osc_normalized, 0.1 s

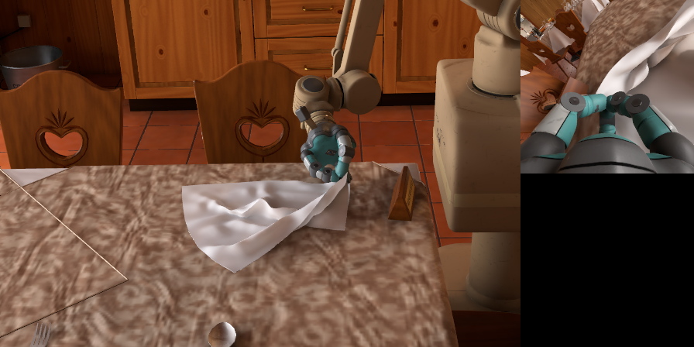R 413 399 819, -24 91 -34, 53 -17 -83, 0, tips 0 -11 113, 7 4 112, -10 6 114. Camera 424 1849 1603, 8 -88 -47, -100 -7 -5

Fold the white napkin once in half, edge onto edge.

[-0.034, -0.040, -0.002, -0.020, 0.034, 0.036, 1.00, 0.000, 0.000, 0.000, 0.000, 0.000, 0.000, 0.000, 0.000, 0.000]
